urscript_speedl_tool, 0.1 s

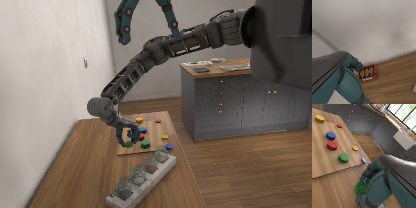R -146 456 786, 0 100 0, 77 0 64, 32, tips 15 24 124, 24 71 125, 6 72 125, -10 42 56. L -11 17 448, 0 100 0, 90 0 44, 96, tips 15 12 123, 21 -106 124, 4 -106 125, -13 -107 122. Base. Camera 591, -2 35 94, 100 6 0

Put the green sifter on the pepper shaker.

speedl(in_tool([-0.206, -0.172, -0.002, -0.01, 0.04, 0.14]), a=5) # right
rq_move(209) # right
set_thumb([0.000, 0.000, 0.000]) # right
set_index([0.000, 0.000, 0.000]) # right
set_middle([0.000, 0.000, 0.000]) # right
set_ring([0.000, 0.000, 0.000]) # right
speedl(in_tool([0.000, 0.000, 0.000, 0.00, 0.00, 0.00]), a=5) # left
rq_move(0) # left
set_thumb([0.000, 0.000, 0.000]) # left
set_index([0.000, 0.000, 0.000]) # left
set_middle([0.000, 0.000, 0.000]) # left
set_ring([0.000, 0.000, 0.000]) # left
set_base([0.000, 0.000, 0.00])
